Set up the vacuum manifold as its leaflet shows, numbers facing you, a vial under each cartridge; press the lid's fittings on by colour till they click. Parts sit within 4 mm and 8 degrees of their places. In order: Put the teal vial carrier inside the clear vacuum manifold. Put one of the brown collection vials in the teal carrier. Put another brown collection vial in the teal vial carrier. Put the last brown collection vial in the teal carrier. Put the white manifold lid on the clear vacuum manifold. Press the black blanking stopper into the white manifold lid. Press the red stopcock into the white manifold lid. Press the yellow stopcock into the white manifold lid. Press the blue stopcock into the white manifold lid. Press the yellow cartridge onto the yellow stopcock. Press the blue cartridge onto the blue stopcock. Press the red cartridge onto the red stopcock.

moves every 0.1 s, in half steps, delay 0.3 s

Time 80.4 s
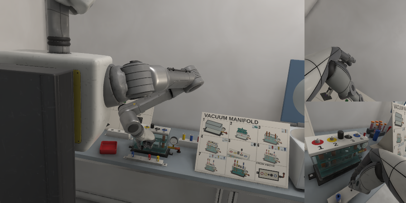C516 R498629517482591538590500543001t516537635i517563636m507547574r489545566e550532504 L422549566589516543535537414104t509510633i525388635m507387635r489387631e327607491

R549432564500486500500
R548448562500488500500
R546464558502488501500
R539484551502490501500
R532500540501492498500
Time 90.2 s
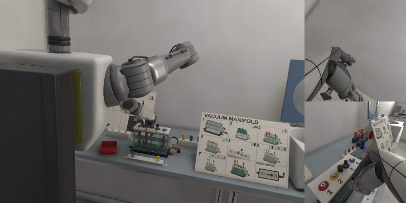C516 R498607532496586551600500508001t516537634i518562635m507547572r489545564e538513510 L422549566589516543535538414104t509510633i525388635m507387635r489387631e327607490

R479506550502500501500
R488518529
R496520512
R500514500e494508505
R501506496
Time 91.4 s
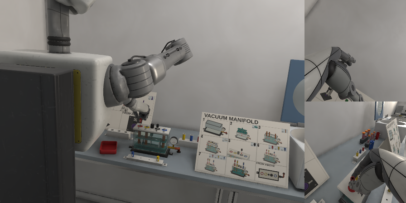C516 R492607547496586551600500508001t516537634i518562635m507547572r489545564e532512513 L422549566589516543535537414104t509510633i525388635m507387635r489387631e327607491

R501502496
R501506496
R500508497
R500510497
R501508498
R501504498
hold
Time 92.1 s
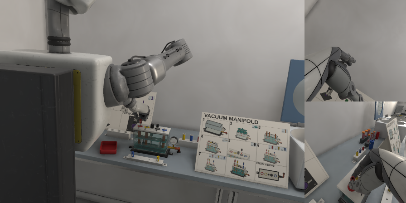C516 R492609547496586551600500508001t516537634i518562635m507547572r489545564e531514514 L422549566589516543535537414104t509510633i525388635m507387635r489387631e327607491

R500498497
hold
Rt502509498i501492498
Rt503517494i502484494
Rt504526490i504475489m500501499
R500500497t504527489i505473487m500501498r500501498
R500502497t504527489m500501498
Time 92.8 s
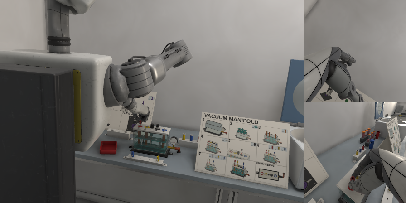C516 R492610547496586551600500508000t517538634i518562636m507547572r489545564e531514514 L422549566589516543535537414104t509510633i525388635m507387635r489387631e327607491

R500506497t504526489i504472487m500501498r500501498
R501506498t504527489i504473487m500500498r500501498
R501508498t504527488
R501510498498500499500
R501512498
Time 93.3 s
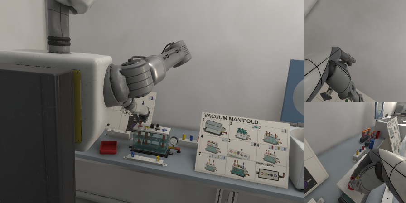C516 R492611547496586551600500508000t517539634i518561636m507549569r489546561e531515514 L422549566589516543535537414104t509510633i525388635m507387635r489387631e327607491

R501514498t504526489
R501516498
hold
R501508498t503526489i504472487
R501502498t503526489
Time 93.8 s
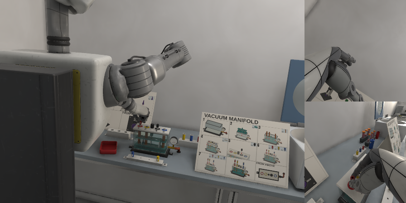C516 R492611547496586552600499508000t517540634i518561636m507548568r489547560e531516515 L421549566589516543535538414104t509510633i525388635m507387635r489387631e327607491

R501496498t503526489
R501492498t503526489
R501492498t503526489
R500492497t503526489
Rt503526489
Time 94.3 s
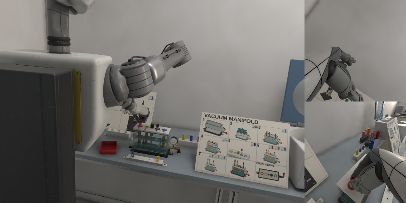C516 R492611547496586551600499508000t517539634i518561636m507548568r489547560e531515514 L422549566589516543535537414104t509510633i525388635m507387635r489387631e327607491

R500496497t503526489
Rt503526489i505472486
Rt503526489
Rt502520493i504478491
R500500497t501507498i502493498
R500504497t500500499i501500500
Rt500500499i501501500
Rt500500499i500501500
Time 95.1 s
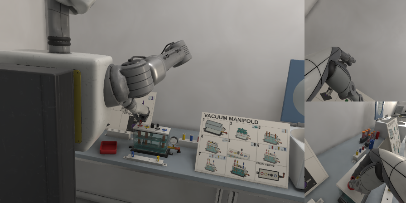C516 R492610547496586551600499508000t517539634i517561636m507548568r489547560e531515514 L422549566589516543535538414104t509510633i525388635m507387635r489387631e327607491

Rt500500499i500501500
R500496497t500498500i500503500
R500484497t499494500i499507499m500500502r500499503
R504470495t499492501i499508499m500500505r500499505
R513466480t499495501i498505500m500499504r500499506
R525476461i499502500m500499508r500499506
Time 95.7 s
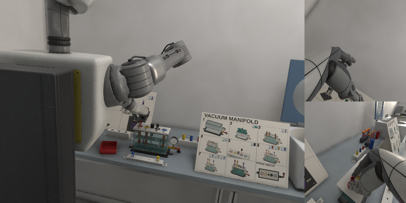C516 R492610547496586551600499508006t516535633i518566636m507548568r489546561e531515514 L422549566589516543535537414104t509510633i525388635m507387635r489387631e327607491

R539504439m500500505r500499505
R549532427m499501504r500498504
R554552420m499500502r500499503
R553558422m500500502e531548489
R549564424m500500502r500500501e526552492
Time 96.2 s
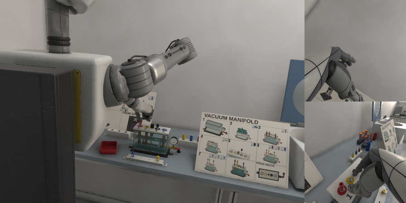C516 R499608536496586551600500508013t515530634i516571635m507547577r489544570e538513510 L422549566589516543535538414104t509510633i525388635m507387635r489387631e327607491

R546566427m500500502e525560491
R544568430m500500502e523568490
R542568436e521568489
R534564446e516562489 Le502502501
R526560457e511556493
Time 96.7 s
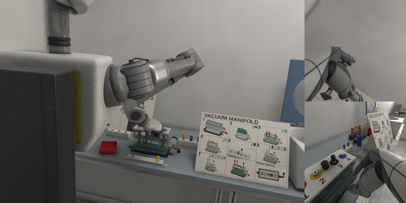C516 R512624518496586551600500508013t515530634i516571635m507547580r489544571e546527507 L422549566589516543535537414104t509510633i525388635m507387635r489387631e326607491

R516554472
R508548483
R502536494
R500526497502500501500
R500514497
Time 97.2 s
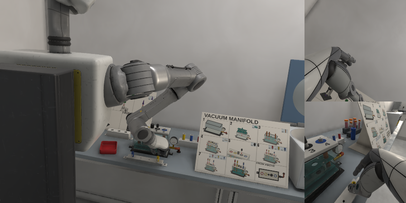C516 R518640509496586551600500508013t515530634i516571635m507547580r489544571e548542505 L422549566589516543535538414104t509510633i525388635m507387635r489387631e327607491

R500506497
hold
hold
hold
Rt501504500i500497500
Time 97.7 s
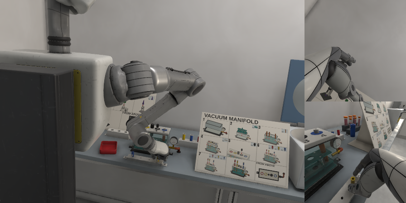C516 R518644509496586552600500508013t515530634i516571635m507547580r489544571e547545505 L422549566589516543535538414104t509510633i525388635m507387635r489387631e327607491

Rt501505500i500496500
Rt501505500i500495500
Rt501504500i501495500
Rt501504500i501495500
Rt501504500i501495500
Rt501504500i500495500
Rt500501500i500499500
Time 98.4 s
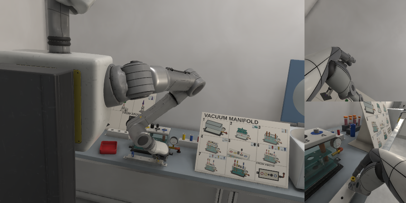C516 R518644509496586552600500508004t516536634i517566635m507547580r489544571e548545505 L422549566589516543535538414104t509510633i525388635m507387635r489387631e327607491

Rt500505498i500495498m500500498r500500498
Rm500500496r500500497
Rt501507498i501493498r500500497
Rt500507498m500500497r500500497
R500490497t500507499m500500497r500500497
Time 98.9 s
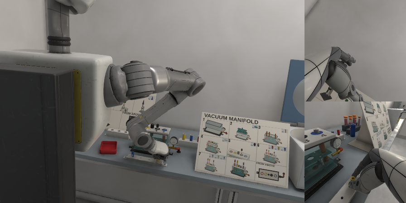C516 R518644509496586552600500508001t516538634i517563635m507547579r489544570e548545505 L422549566589516543535538414104t509510633i525388635m507387635r489387631e327607491

R500478497t500506498m500500497r500500497
R499460502t500506498m500500497r500501497
R496444505
R494426511
R490412520
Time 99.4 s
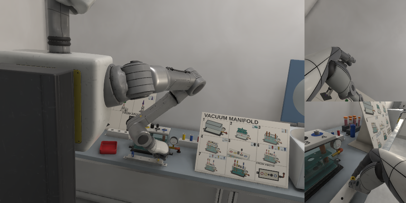C516 R518641509496586551600500508001t516538634i517562636m507548574r489544566e548542505 L422549566589516543535538414104t509510633i525388635m507387635r489387631e327607491

R483408535e497406498
R476412547
R472418559
R467424568
R466436573
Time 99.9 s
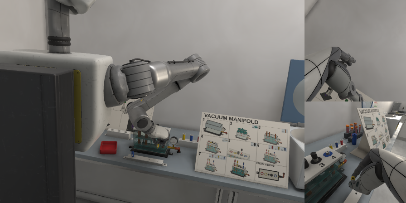C516 R515621514496586552600500508001t517538634i517562636m507548573r489545564e549522504 L422549566589516543535538414104t509510633i525388635m507387635r489387631e327607491

R467448575500500500500
R466462573
R469476567
R473492558t500506499m500500499e474492518
R479504547
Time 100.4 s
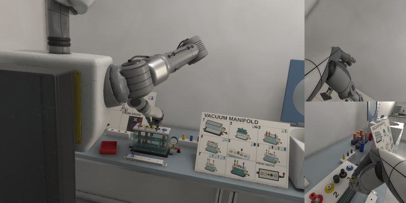C516 R507605532496586551600500508001t517538634i517562636m507548573r489545564e544507504 L422549566589516543535538414104t509510633i525388635m507387635r489387631e327607491

R485514529t500507498
R493520512t500507498
R499516502
R502510497t500506498
Rt500506498
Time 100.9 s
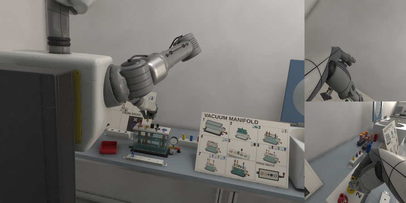C516 R501605545496586551600500508001t516538634i517562636m507548572r489545564e539508508 L422549566589516543535537414104t509510633i525388635m507387635r489387631e327607491

Rt500506498
Rt500506498
Rt500506498
Rt500506498
R500500497t500506499
